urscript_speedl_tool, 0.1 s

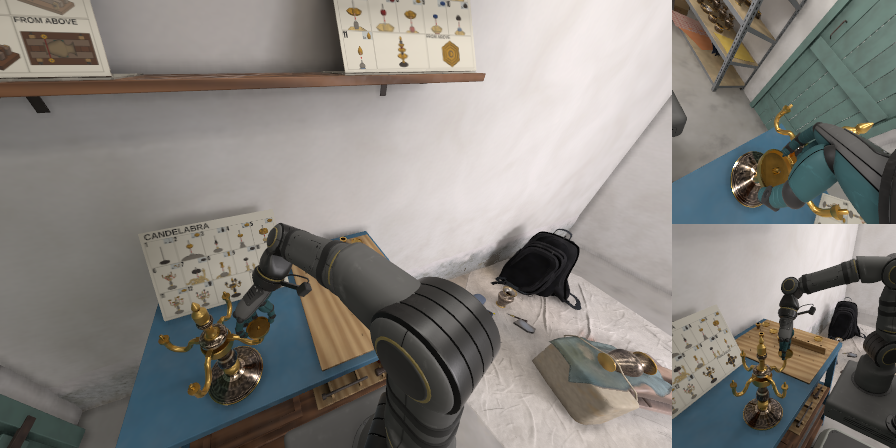R -175 480 271, 0 100 0, -81 0 -59, 31, tips 13 9 104, 13 67 106, 5 38 53. Base. Camera 707, 0 59 81, 100 0 0

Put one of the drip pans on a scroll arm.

speedl(in_tool([-0.003, 0.001, 0.008, 0.00, 0.00, 0.00]), a=5)
rq_move(206)
set_thumb([0.000, 0.000, 0.000])
set_index([0.000, 0.000, 0.000])
set_middle([0.000, 0.000, 0.000])
set_base([0.000, 0.000, 0.00])
